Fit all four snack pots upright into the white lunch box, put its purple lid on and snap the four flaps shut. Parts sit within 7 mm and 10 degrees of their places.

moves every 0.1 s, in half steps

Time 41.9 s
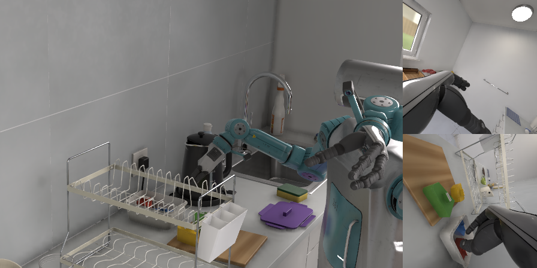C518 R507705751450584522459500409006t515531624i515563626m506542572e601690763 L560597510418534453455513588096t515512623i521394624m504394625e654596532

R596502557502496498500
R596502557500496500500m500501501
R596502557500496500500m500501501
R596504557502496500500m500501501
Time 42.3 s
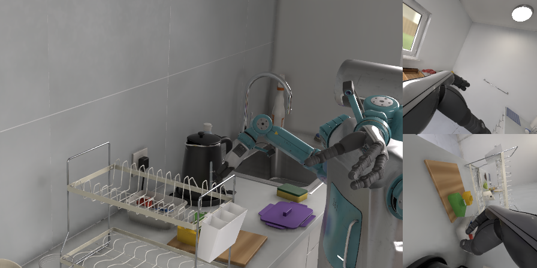C518 R527705762449583521462500408007t515531624i515563626m506543573e617693759 L560597510418534453455513588096t515512623i521394624m504394625e654596532

R596504557502496500500m500501501
R596504559500496500500
R591502555500496500500
R557502535
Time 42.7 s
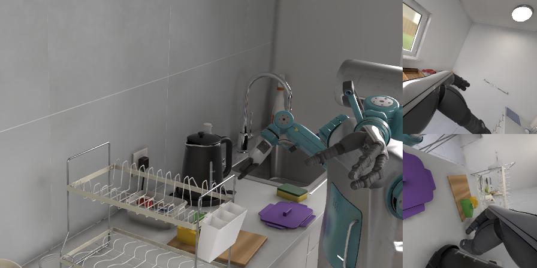C518 R546705774447583520465500406007t515531624i515563626m506544574e630693755 L560597510418534453455513588096t515512623i521394624m504394625e654596532

hold
hold
R500502500
hold
hold
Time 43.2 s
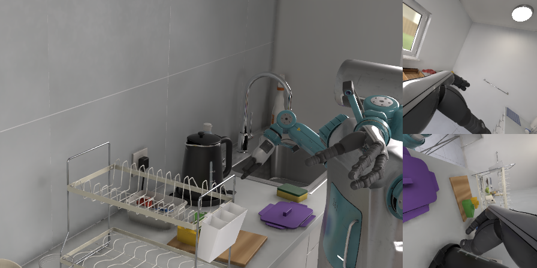C518 R547706774448583520465500406007t515531624i515563626m506544574e631692754 L560597510418534453455513588096t515512623i521394624m504394625e654596532

B502503500
B509510502
B518521504
B526532506
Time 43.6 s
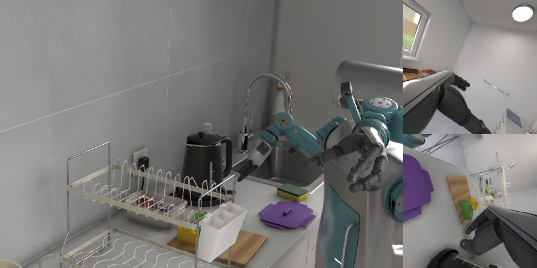C518 R543706770448583519465500406007t515531624i515563626m506544574e628692749 L558596506419534452454513588096t515512623i521394624m504394625e652596527

B532540507
B536544507
R500500500 B538545507
B536544507
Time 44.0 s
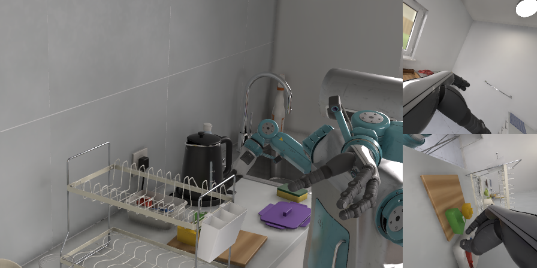C518 R527706742447583518468500405007t515531624i515563626m506544574e614692728 L548597479420534451452513587096t515512623i521394624m504394625e643596506

B532540507
B527533506
B519523504
B510512502
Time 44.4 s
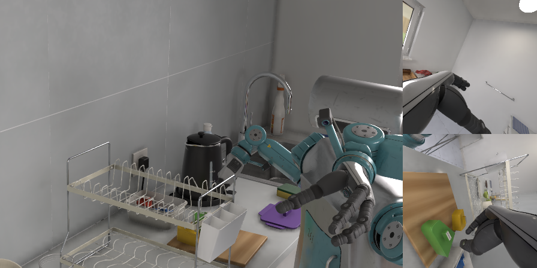C518 R518706725447583518469501405007t515531624i515563626m506544574e604692710 L543597462421534449451513586096t515512623i521394624m504394625e637596489

hold
hold
hold
hold
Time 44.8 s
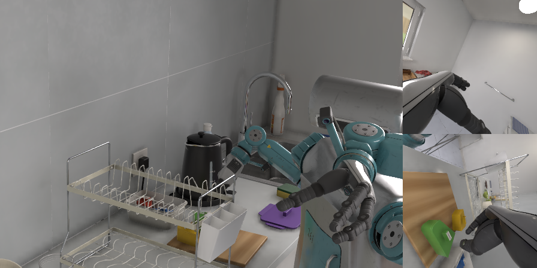C518 R518706726447583517469500405007t515531624i515563626m506544574e603692710 L543596463421534449451513586096t515512623i521394624m504394625e637596488

hold
hold
hold
R498518500t500497500i500502499
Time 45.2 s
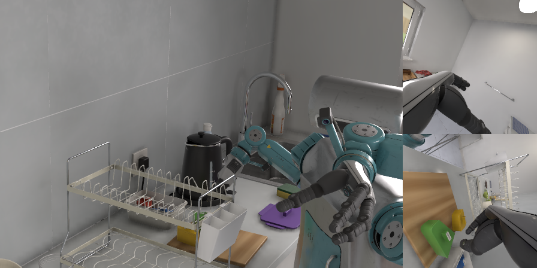C518 R518706726447583517469500405007t515531624i515563626m506544574e603692710 L543597462421534449451513586096t515512623i521394624m504394625e637596488

R498536500
R498544502500502500500
R498544502
R498544502
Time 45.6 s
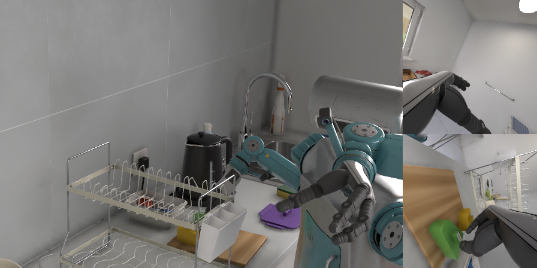C518 R518714726447583518468500405011t515528624i515564625m507544574e604695707 L543597462421534449451513586096t515512623i521394624m504394625e636596488

R496540499
R498526500
hold
hold
hold
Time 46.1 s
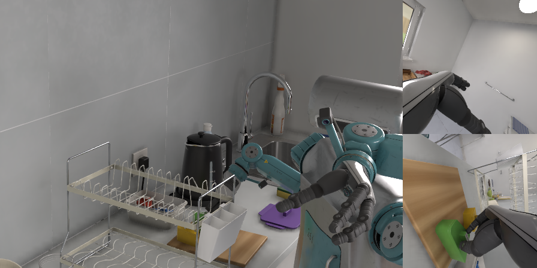C518 R517720726447583518468500405011t515528624i515565625m507544574e604696705 L543597462421534449451513586096t515512623i521394624m504394625e636596488

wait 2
R500500502498502502500t501504500i500499500
R501502504t500506500i500497500
hold
Rt500505500i500497500
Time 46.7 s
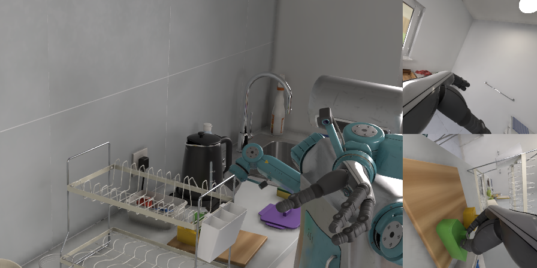C518 R517720726447583518467499405005t515533624i516562625m507544574e604697705 L543597462421534449451513586096t515512623i521394624m504394625e636596488

Rt500505500i500497500
Rt500505500i500497501
Rt500500499i500496501
Rt500503499i500498499
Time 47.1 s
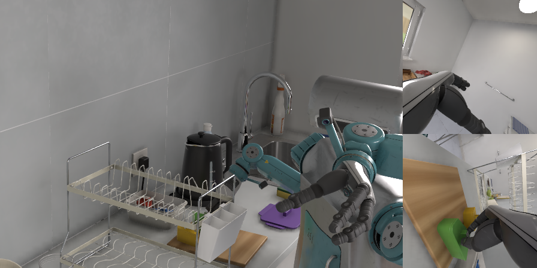C518 R517720726447583518467499405001t515536625i515561626m506544574e604697705 L543597462421534449451513586096t515512623i521394624m504394625e636596488

Rt501508497i501493497m500500498
Rt502513496i502490495m500500497
R500492500t502513496i502489496m500500497
R500480500t501513496i502489496m500500497
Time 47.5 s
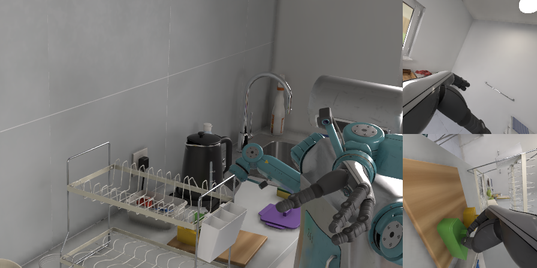C518 R517720726447583518467499405000t515537624i516559625m507544571e604696705 L543597462421534449451513586096t515512623i521394624m504394625e636596488

R500450500m500500497
R500424502t501512496m500500497
R493412505m500500497
R482416513500502500500
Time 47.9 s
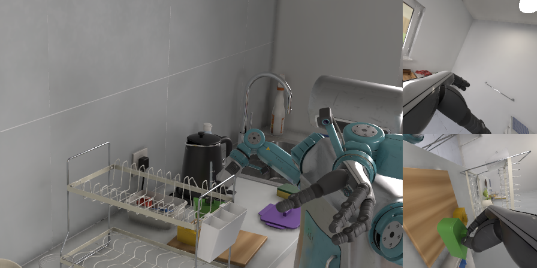C518 R517706727447583518467499405000t515537624i516559625m507544568e603692710 L543597462421534449450513586096t515512623i521394624m504394625e636596488

R456438534m500500497
R433466554500504500500
R417486564500504500500m500500497
R413496565500506500500
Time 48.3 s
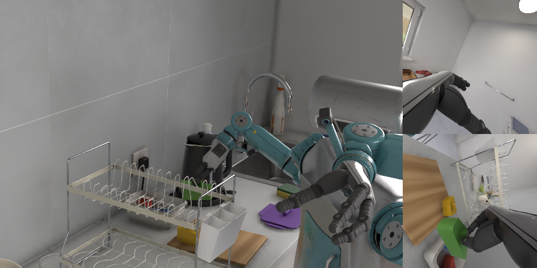C518 R504697737448583518465499406000t515537624i516559625m507544565e590683720 L543597462421534449451513586096t515512623i521394624m504394625e636596488

R411498563502508500500
R410504557502508502500m500501498
R426520533502510502500
R446536510502512500500
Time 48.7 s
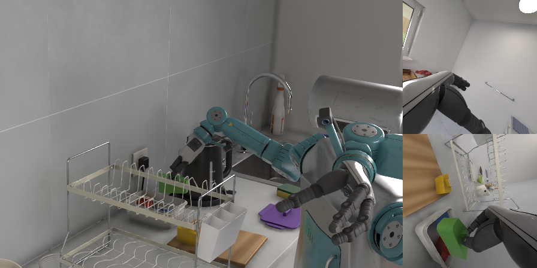C518 R486698748449583521460499408000t515537624i516559625m507545563e575675725 L543597462421534449451513586096t515512623i521394624m504394625e637596488

R472528500
R490512498
hold
hold
